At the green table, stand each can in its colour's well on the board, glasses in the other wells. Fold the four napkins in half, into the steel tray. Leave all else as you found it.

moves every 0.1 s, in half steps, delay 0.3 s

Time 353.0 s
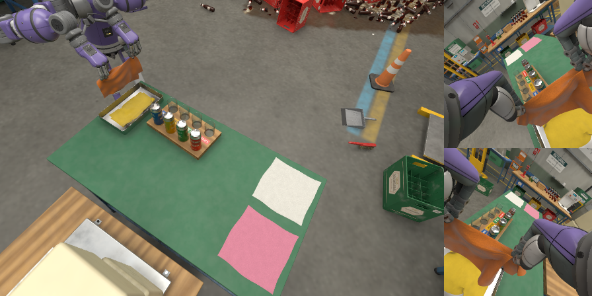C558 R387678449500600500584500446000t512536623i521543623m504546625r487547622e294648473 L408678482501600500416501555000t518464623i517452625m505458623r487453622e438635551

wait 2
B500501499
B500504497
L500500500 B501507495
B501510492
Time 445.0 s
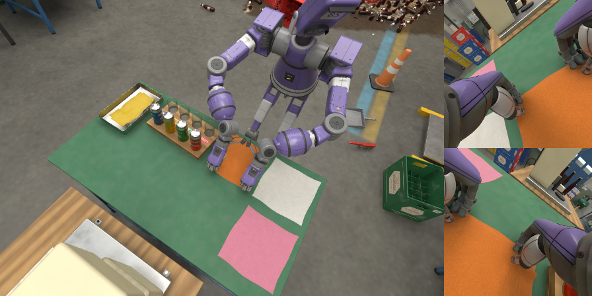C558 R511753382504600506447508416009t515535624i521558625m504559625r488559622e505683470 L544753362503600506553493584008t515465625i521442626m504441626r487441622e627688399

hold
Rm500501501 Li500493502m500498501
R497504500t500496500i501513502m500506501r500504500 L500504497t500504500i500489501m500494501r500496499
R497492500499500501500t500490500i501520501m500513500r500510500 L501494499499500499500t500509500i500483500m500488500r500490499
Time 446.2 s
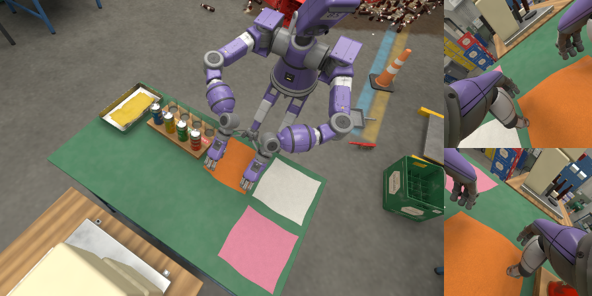C558 R510743385501600502447502416063t515509624i521589625m504586625r488584622e501678474 L546743363502600502553497585061t515490625i521413625m504415625r488417622e631684397

R514476554 L528478545
R513476552500500500500 L527478544
R513478549500500500500 L526478540500500500500
R511482545 L523480537
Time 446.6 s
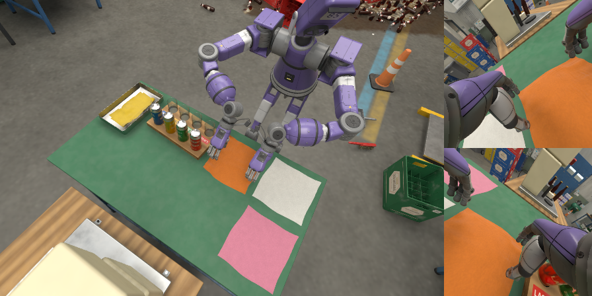C558 R513737396500600500446500416064t515507624i521586625m504586625r488586622e494675483 L551737372500600501553499585063t515492625i521414625m504414626r487414622e639681395

R510484535500498500500 L518484530499500499500
R506488525 L513488521e510490499
R504494516500500500500 L509492514500500500500e510490499
R503498508
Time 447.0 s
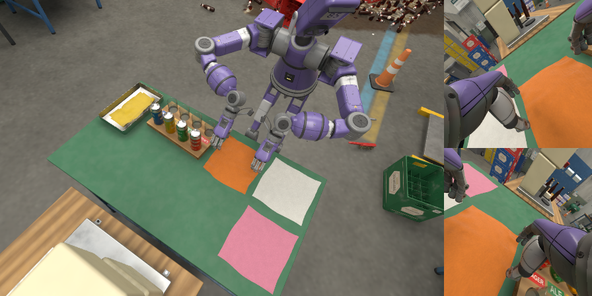C558 R516733406500600500447499416064t515507624i521586625m504586625r488586622e490672491 L557733381500600500553500585063t515492625i521414625m504414626r487414622e645680395

L501500501
R500500500
hold
R500504500 L500504500
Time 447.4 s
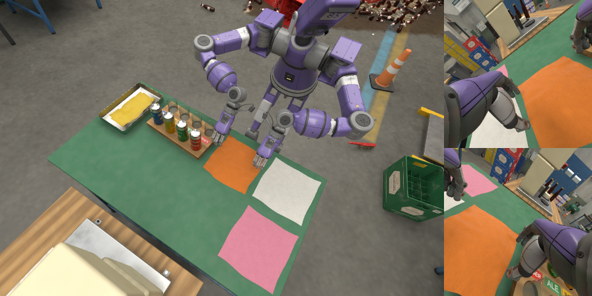C558 R517731409500600499447499415064t515507624i521586625m504586625r488586622e489671494 L558731383500600499553500585063t515492625i521414625m504414626r487414622e647678395

R499514496 L497514497
R497528492 L494528494
R494542489 L491542489
R491552486 L491552486
R491558486 L490558487
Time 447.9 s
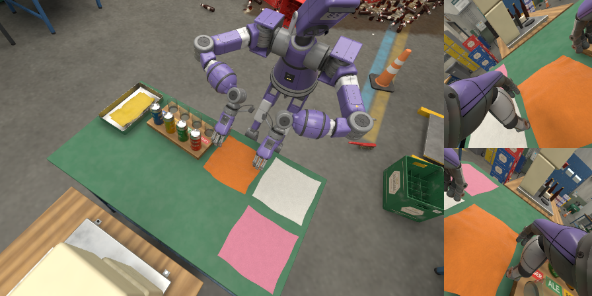C558 R517733409499600499447499415064t515507624i521586625m504586625r488586622e489672493 L558733383500600500553500585063t515492625i521414625m504414626r487414622e647679395

R496556487 L490556490e490522504
R497558492 L494556492e490522504
R496552496 L497552494e494522506
R499534499 L499536499
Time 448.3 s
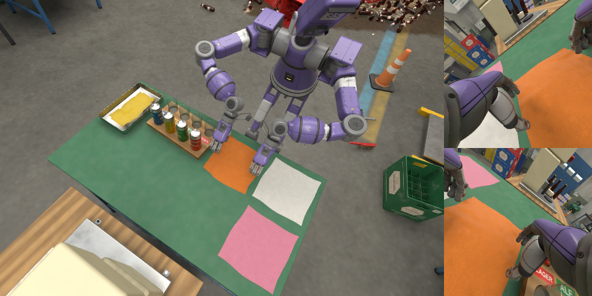C558 R515744406500600500447500415064t515507624i521586625m504586625r488586622e490677491 L556744380501600500553500585063t515492625i521414625m504414626r487414622e645685396

R500514497 L500514500
L501506501
hold
hold
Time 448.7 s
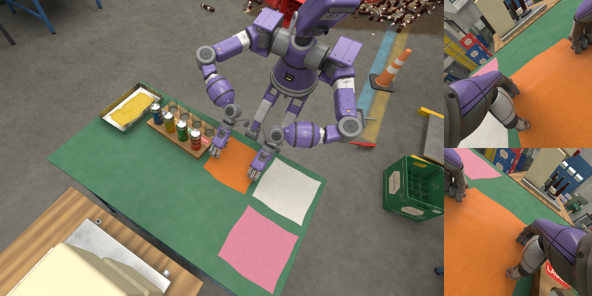C558 R515753405500600499447499415064t515507624i521586625m504586625r488586622e492683490 L555754379500600500553500585063t515492625i521414625m504414626r487414622e643689397

hold
R500504503 L500504500
L500506500t500501499
R500506500t500501500
R500506500
L500506500
Rt501501500
Rm500500501 L500508500
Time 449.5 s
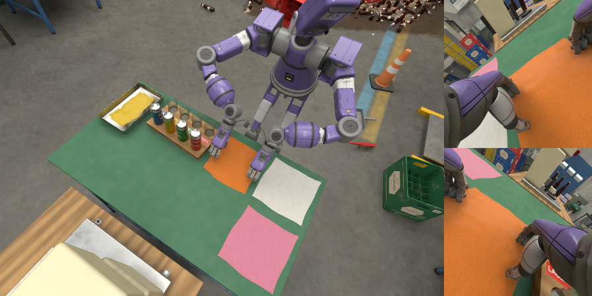C558 R515754405500600499447499415064t515507624i521586625m504586625r488586622e492683489 L555754379500600499553501585064t515492624i521414625m504414625r487414622e643689397

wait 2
Lt500500501
hold
Rt501502501
Lm501499500
L501508501
Lt501500500
Rt501499500 L500508500501502499500
R500506500501500499500t501504500i500497500m500498500r500495500 L500506500
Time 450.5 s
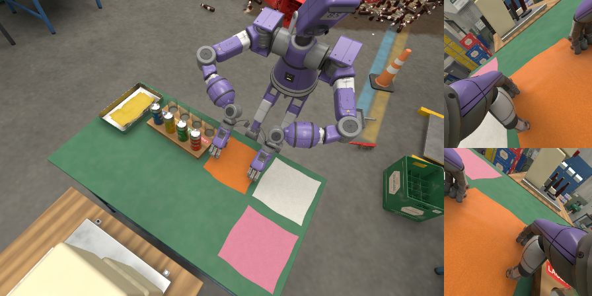C558 R515753405499600499447499415064t515508625i521586625m504586626r488586622e492683489 L555754379500600499553500585064t515493625i521414625m504414625r487414622e642689397

Rt501510499i500493500m500496499 L500506500503500500500m500499501
Rt501516499i499491500m500495499r500495500
Rt501513499i500493500m500494500r500496500
Rt501509500m500494500r500494500 L500508500i500500501
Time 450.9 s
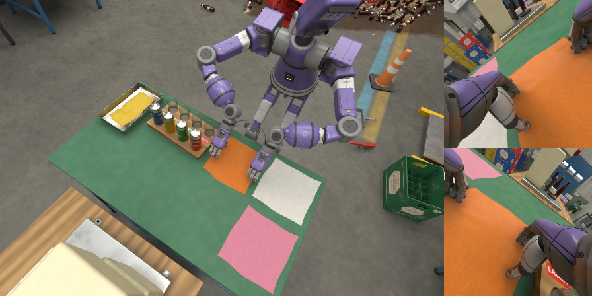C558 R515753405500600500447500415062t515508625i521585625m504586625r488584622e492683489 L555754379501600500553500585064t515492624i521414625m504414625r487414622e642689397

Rt501505499i500497499m500495500r500493500
R497504500i500497500m500494500r500493500 Lt499500500
Rt500502500 Lm500499501
Ri500499500r500497500 Li500499500
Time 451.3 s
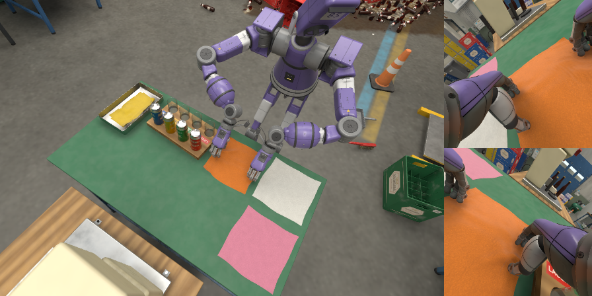C558 R515753405500600500447500415047t515517624i521577625m504581625r488578622e492683489 L555754379500600500553500585063t515493624i521414625m504414625r487414622e643689397

Rm500496500r500498500
Rr500498500 Li500509500m500507500r500508500
Rm500497500r500498500
Ri500499500 L501508501r500508500
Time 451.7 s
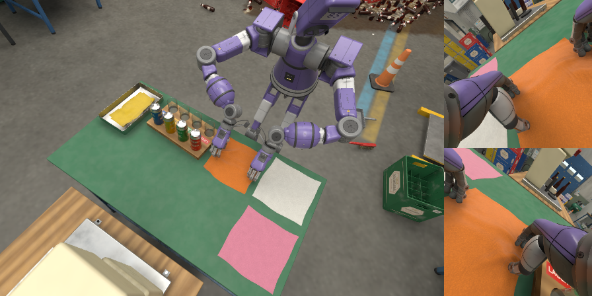C558 R515753405500600500447500415042t515519624i521574625m504577625r488572622e492683489 L555754379500600500553500585063t515493624i521415626m504415625r487414622e643689397

Rr500499500 Li500509499m500507500r500507500
Rr500499500 Lr500507500
Li500508500m500506500
Li500505500m500507500
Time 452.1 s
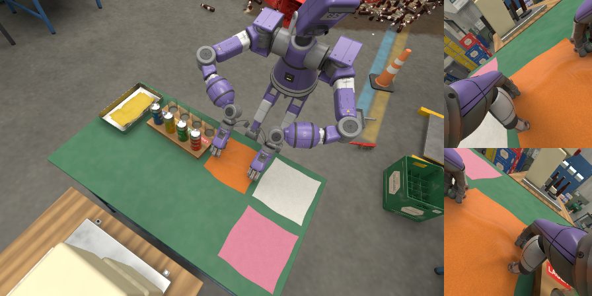C558 R515753405500600500447500415041t516518624i521574625m504576625r488570622e492683489 L555754379500600500553500585059t515493624i521418626m504418625r487422622e643689397

Rm500498500
hold
Lm500507500
hold
hold
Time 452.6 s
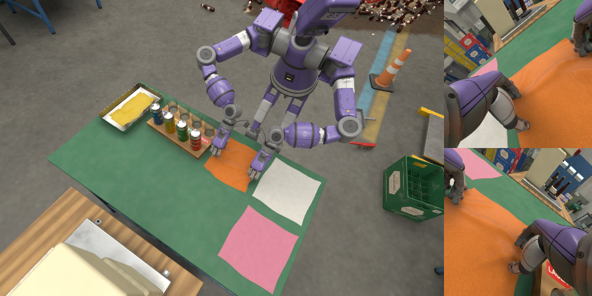C558 R515753405500600500447500415041t516519624i521573625m504576625r488569622e492683489 L555754379500600500553500585054t515492625i521428625m504419626r487428622e643689397

hold
Ri500498501m500496500r500503500 Lm500508499
hold
Ri500498500
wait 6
L504508504501500499500
hold
L503508503501500499500m500507500
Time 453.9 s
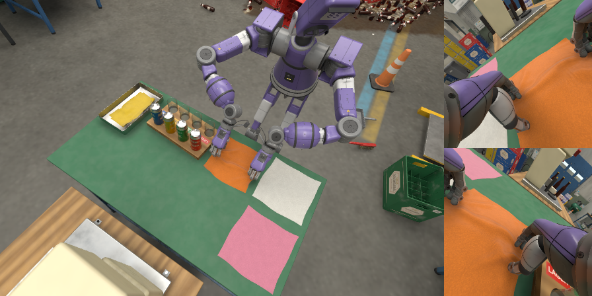C558 R515753405500600499447499415040t516518624i521571625m504574626r488572622e492683489 L555754379500600500553500585053t515492625i521428625m504421626r487428622e643689397

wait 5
Lt501494500i500505500r500506500
hold
Li500505500
Li500503500
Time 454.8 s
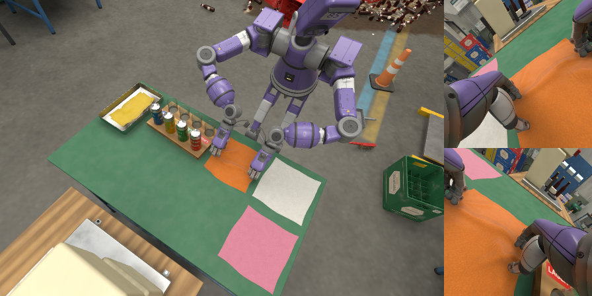C558 R515753405500600499447499415040t516518624i521571625m504574626r488572622e492683489 L555754379500600499554501584052t515493624i521429625m503423626r487428622e643689397

hold
hold
hold
hold
hold
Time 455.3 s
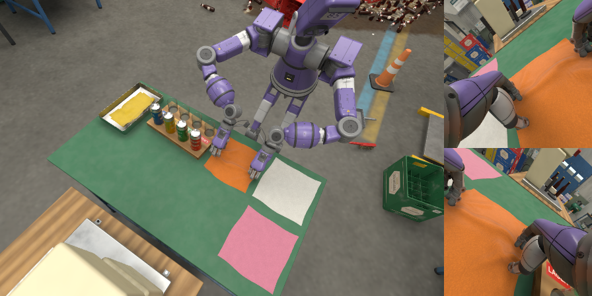C558 R515753405500600499447499415039t516518624i521571625m504574626r488572622e492683489 L555754379500600499554501584043t515487625i521435625m503423626r487434622e643689397

Lt499507500i500495500r501494500
hold
Li500495500r500494500
Li500494500r500494500
Li500494500m500506500r499494500
Li500494500r500495500
Li500496500
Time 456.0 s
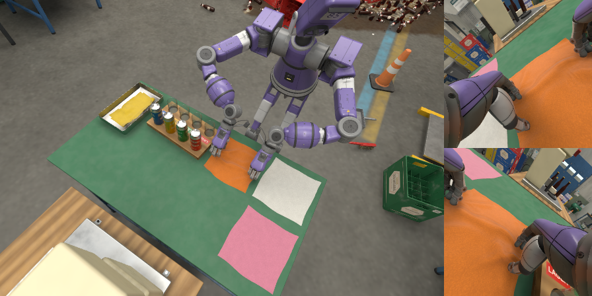C558 R515753405500600499447499415039t516518624i521571625m504574626r488572622e492683489 L555754379500600499554501584052t515494625i521430625m503423626r488428622e643689397

Lm501507500
hold
L504510504
Lm500507499
hold
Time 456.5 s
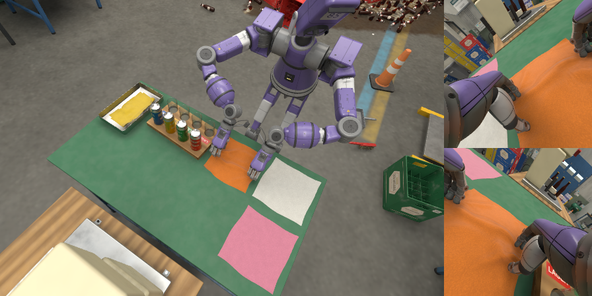C558 R515753405500600499447499415039t516518624i521571625m504574626r488572622e492683489 L555753379500600499554501584056t514494624i521423625m504424627r488422622e643689397

hold
L504510504500500500500m500507499
L504510504499500501500
L504508504
Lm500506499
hold
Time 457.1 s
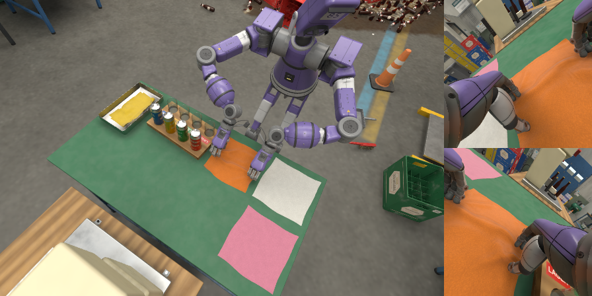C558 R515753405500600499447499415039t516518624i521571625m504574626r488572622e492683489 L555754379499600498554503584055t514494624i521423625m504427626r488422622e643689397

hold
hold
L501506501
hold
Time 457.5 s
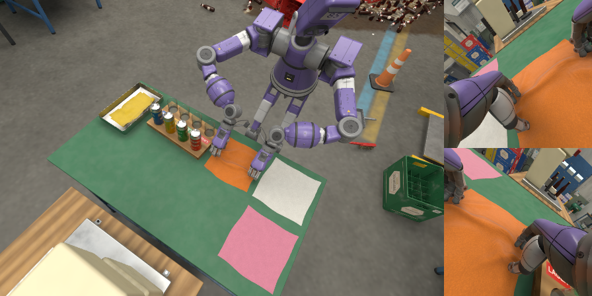C558 R515753405500600499447499415039t516519624i521571625m504574626r488572622e492683489 L555754379499600498554502584050t514493624i521423625m504434625r488422622e643690397

hold
Rt499506500i500496500m500494500r500495500 Lt501494500i500505500m500505500r500505500
hold
Ri500496500r500494500 Li500505500m500505500r500505500
R500504503t500505500i500496500m500500499r500494500 Lt501493500i500505500m500505500r500505500
Rt500505500i500496500r500494500 L500504497t501493500i500505500m500505500r500505500
Rt500505500i500496500r500494500 Lt501492500i500505500m500505500r500505500
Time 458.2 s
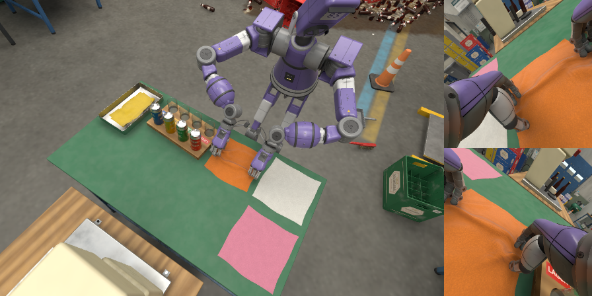C558 R515753405500600499447499415032t515523625i521568625m504571626r488567622e492683489 L555754380499600499554502584044t514491624i521427625m504439625r488426622e643690397

Rt500506500i500495500r500494500 Lt501497500i500505500m500505500r500505500
Rt500506499i500495500r500494500 Li500505500m500505500r500505500
Rt500507499i500495500r500494500 Li500506500m500505500r500505500
R496502499t500503499i500495500r500494500 L500504500i500506500m500506500r500505500
